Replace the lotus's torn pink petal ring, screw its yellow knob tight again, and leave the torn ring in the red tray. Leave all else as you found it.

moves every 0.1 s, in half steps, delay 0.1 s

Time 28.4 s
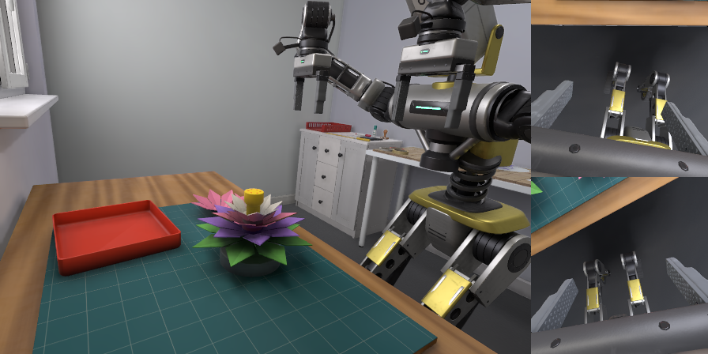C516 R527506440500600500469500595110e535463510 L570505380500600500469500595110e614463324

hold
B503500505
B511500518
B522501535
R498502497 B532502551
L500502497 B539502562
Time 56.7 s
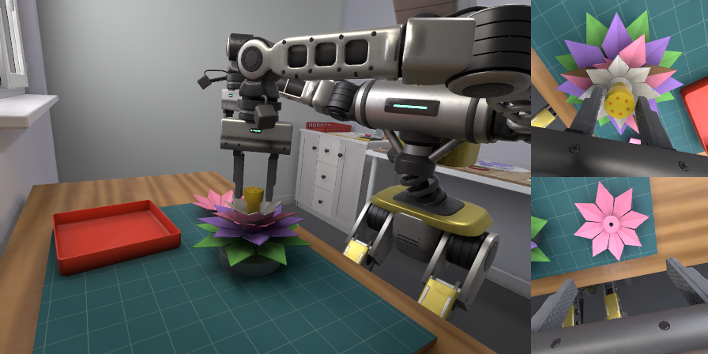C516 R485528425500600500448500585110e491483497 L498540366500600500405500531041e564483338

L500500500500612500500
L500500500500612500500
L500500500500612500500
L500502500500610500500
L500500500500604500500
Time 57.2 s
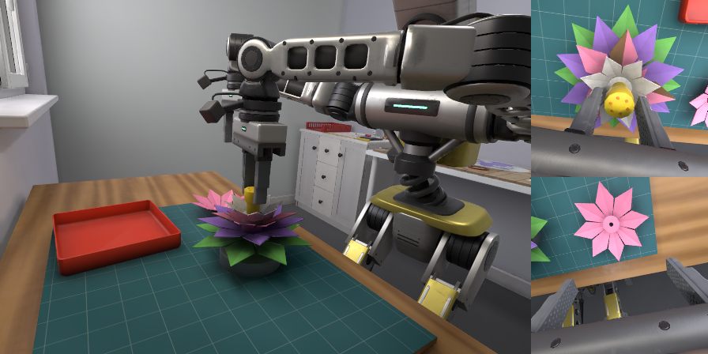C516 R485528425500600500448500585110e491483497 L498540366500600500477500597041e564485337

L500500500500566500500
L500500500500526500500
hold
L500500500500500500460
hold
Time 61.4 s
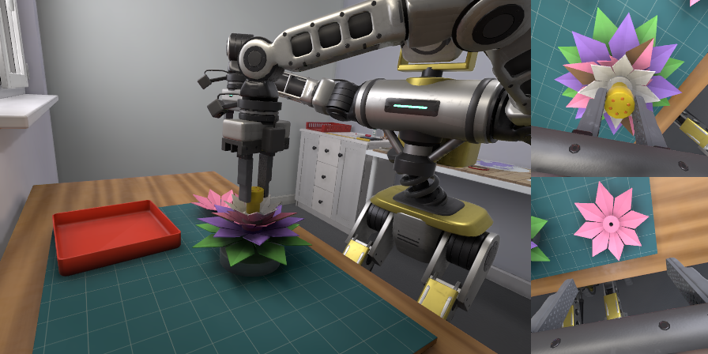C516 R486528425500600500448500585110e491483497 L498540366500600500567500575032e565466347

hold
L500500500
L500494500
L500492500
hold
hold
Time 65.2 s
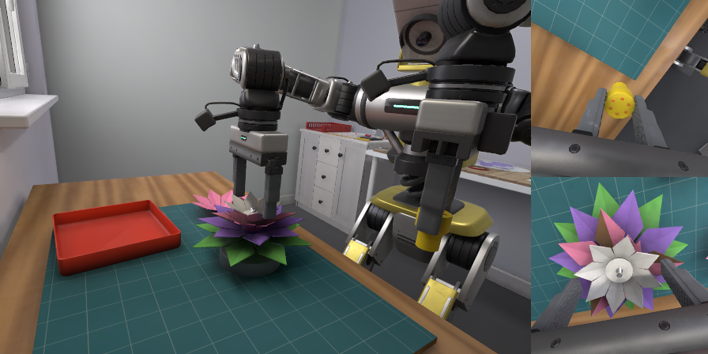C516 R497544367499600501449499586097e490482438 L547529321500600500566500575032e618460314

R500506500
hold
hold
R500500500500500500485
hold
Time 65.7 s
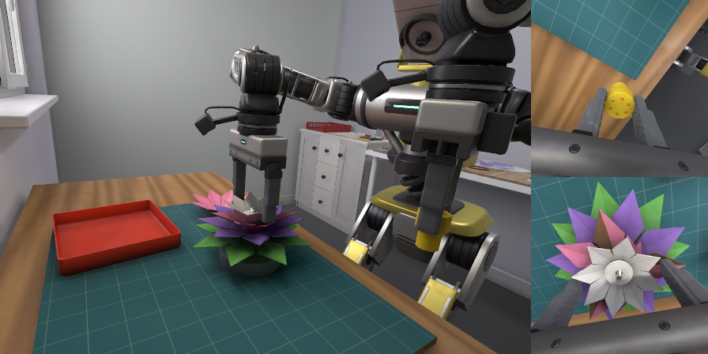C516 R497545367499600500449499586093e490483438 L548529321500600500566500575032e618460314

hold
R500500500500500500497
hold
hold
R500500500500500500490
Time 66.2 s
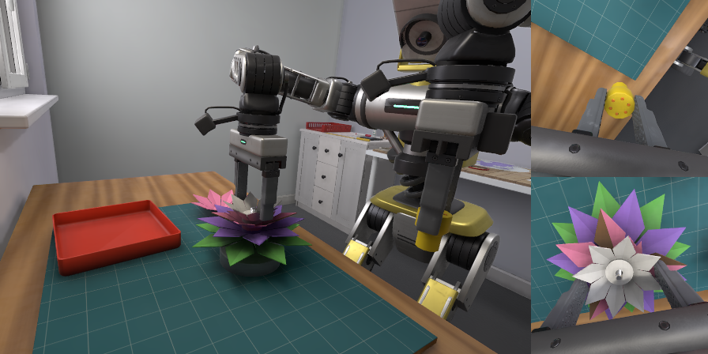C516 R497545367500600500449499586082e490483438 L547529321500600500566500575032e618460314

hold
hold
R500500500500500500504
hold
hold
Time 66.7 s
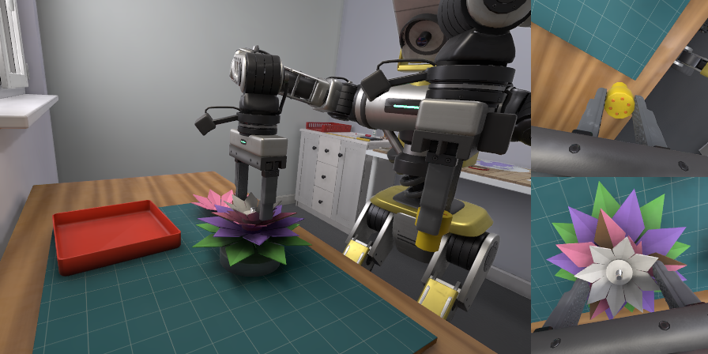C516 R497545367500600500449499586082e490483438 L547529321500600500566500575032e618460314

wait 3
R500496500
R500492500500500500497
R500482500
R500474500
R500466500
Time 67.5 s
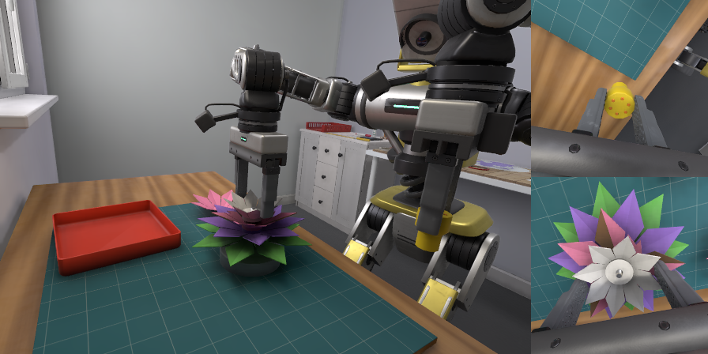C516 R497543367499600500449499586082e490481438 L547529321500600500566500575032e618460314

R500464500499500498500
R500468500
R500478500
R500490500
R502496499
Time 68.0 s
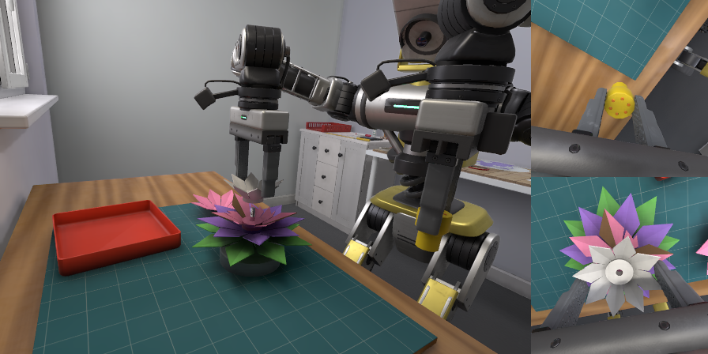C516 R497535367500600500449500586082e490479439 L548529321500600500566500575032e618460314

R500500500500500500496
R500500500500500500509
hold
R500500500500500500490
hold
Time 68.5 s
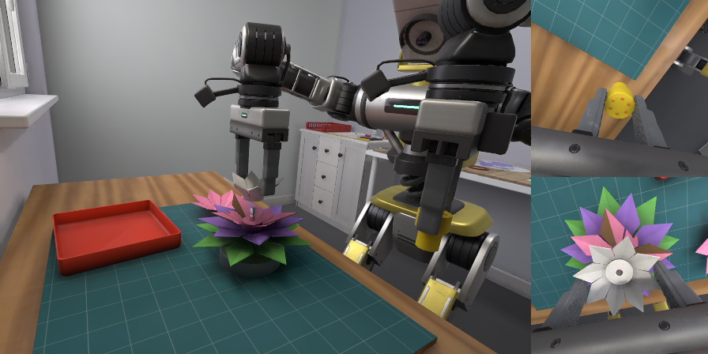C516 R497535367500600500449500586080e490478438 L547529321500600500566500575032e618460314

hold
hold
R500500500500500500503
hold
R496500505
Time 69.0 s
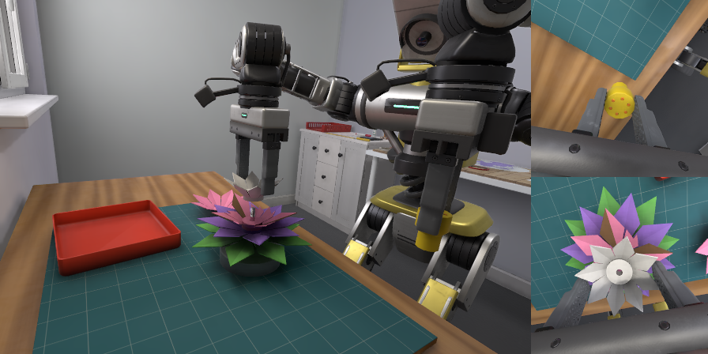C516 R497535366500600500449500586080e490478438 L548529321500600500566500575032e618460314

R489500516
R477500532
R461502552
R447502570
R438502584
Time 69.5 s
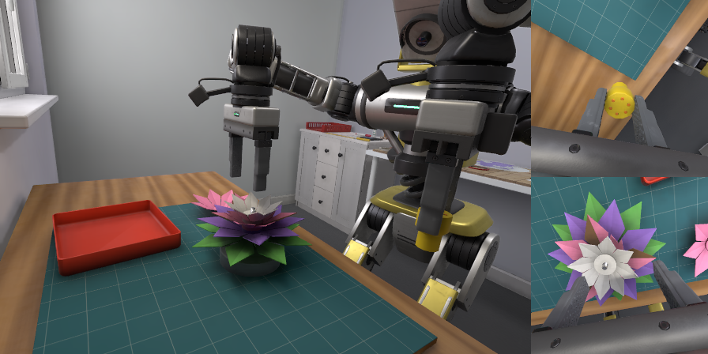C516 R491535375500600500449500586080e487479449 L548529321500600500566500575032e618460314

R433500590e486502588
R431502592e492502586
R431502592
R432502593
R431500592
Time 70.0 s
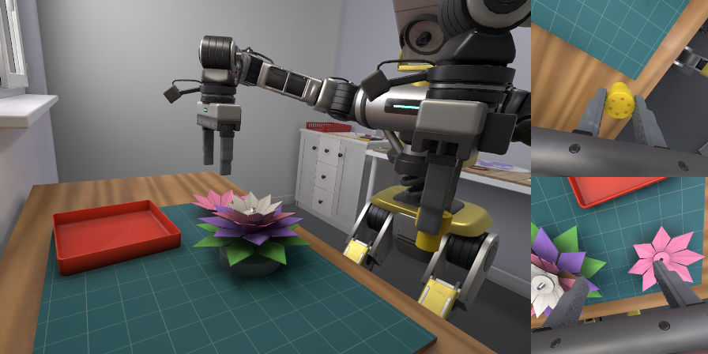C516 R474536399500600499449501586080e485482473 L548529321500600500566500575032e618460314

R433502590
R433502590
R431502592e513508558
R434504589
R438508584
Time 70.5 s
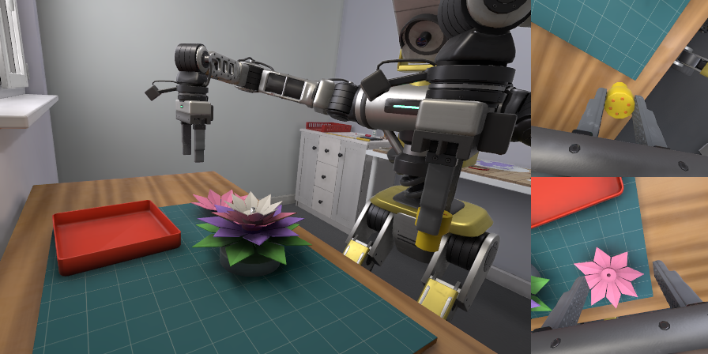C516 R457536421500600500449501586080e487485487 L547529321500600500566500575032e618460314

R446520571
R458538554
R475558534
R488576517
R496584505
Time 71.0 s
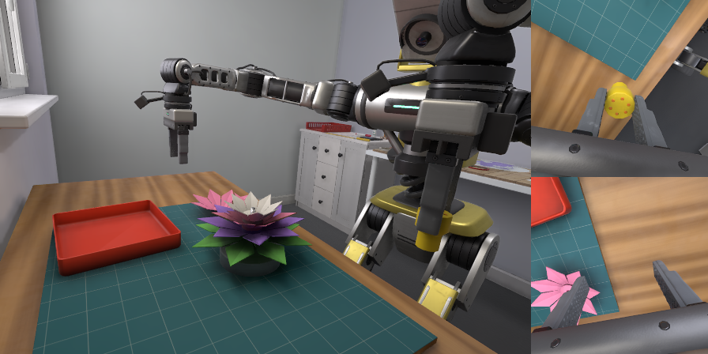C516 R445546438500600500449501586080e489491495 L548529321500600500566500575032e618460314

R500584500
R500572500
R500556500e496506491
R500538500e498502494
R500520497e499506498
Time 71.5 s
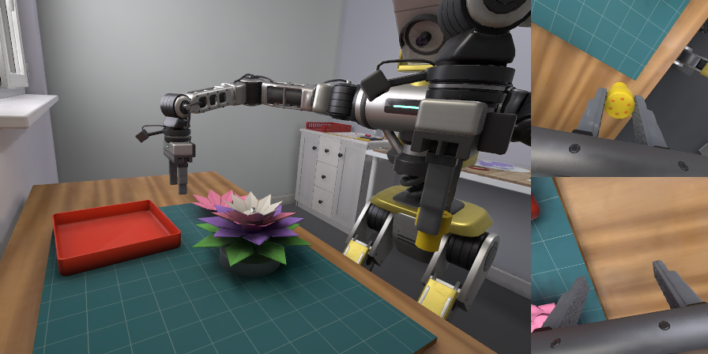C516 R445565439500600500449500586080e488495494 L547529321500600500566500575032e618460314

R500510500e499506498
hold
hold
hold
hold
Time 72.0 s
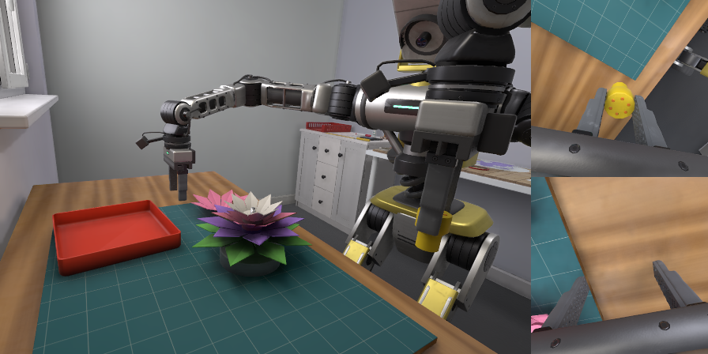C516 R445567439500600500449500586080e488495494 L548529321500600500566500575032e618460314

R500500500500500500517
hold
hold
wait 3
R502488499
R503476498
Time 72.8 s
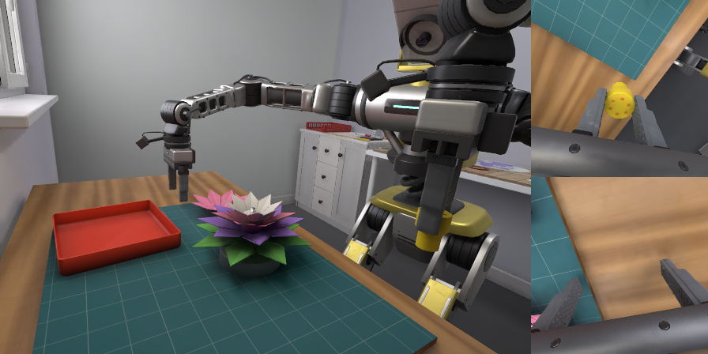C516 R445567439500600500449500586097e488495494 L547529321500600500566500575032e618460314

R510456487
R518440474
R530428457
R542424443
R550424433
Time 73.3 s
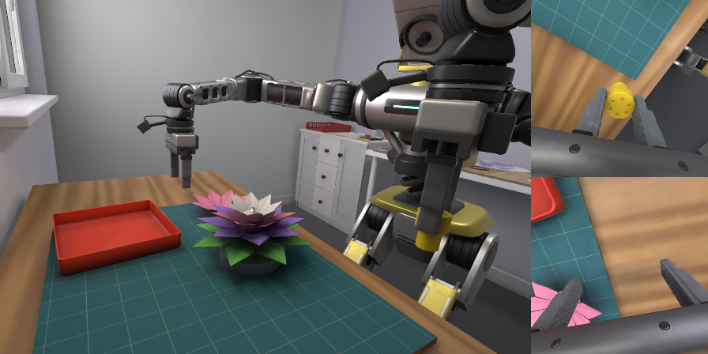C516 R450552432500600500449500586097e488490492 L547529321500600500566500575032e618460314

R552428429
R556440425e490466450
R560456420e491468444
R564474415e492474439
R566488411
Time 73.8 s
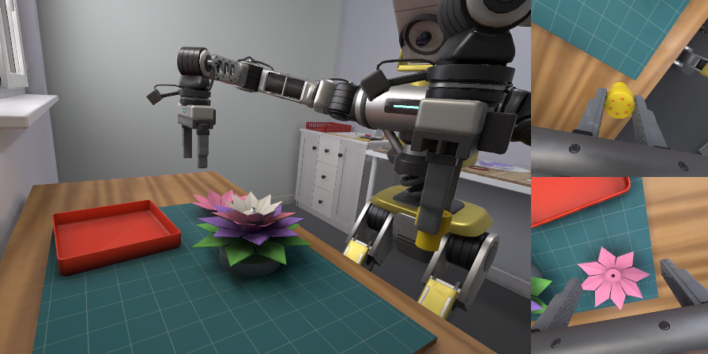C516 R464536412500600500449500586097e485482479 L548529321500600500566500575032e618460314

R567496410
R567500410
R567500410
R567500410
R566502411e516486411
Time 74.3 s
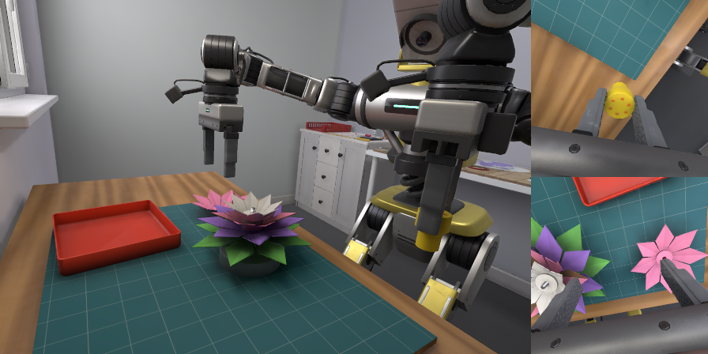C516 R482536388500600500449500586097e485480457 L547529321500600500566500575032e618460314

R564502415
R555506426
R544510442500498500500
R527514462
R514512479
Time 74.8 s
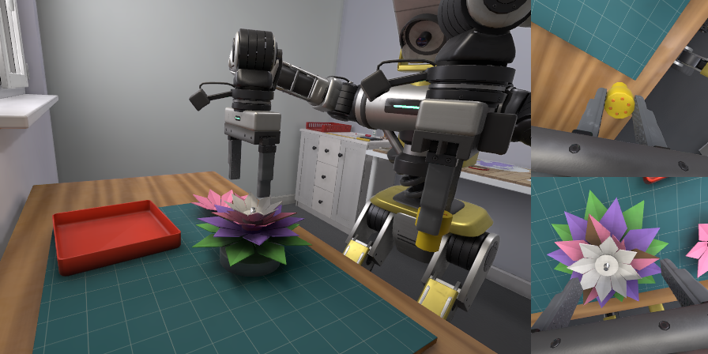C516 R496537368500600501448499585097e490479439 L547529321500600500566500575032e618460314

R506508491
hold
hold
hold
hold
R498504501
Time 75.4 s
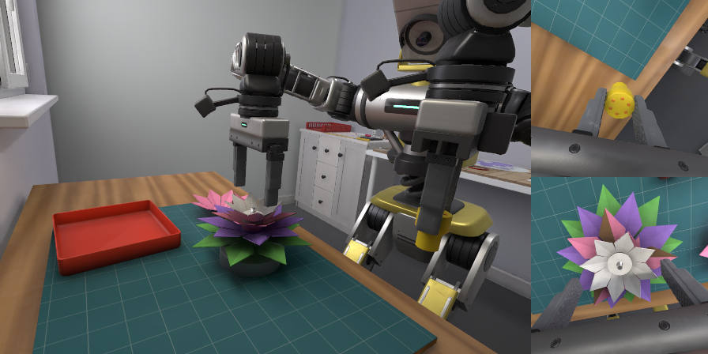C516 R497539366500600500448500585097e490480438 L547529321500600500566500575032e618460314

R500508503
R500516503
R500520500498502501500
R500522500
R500522500
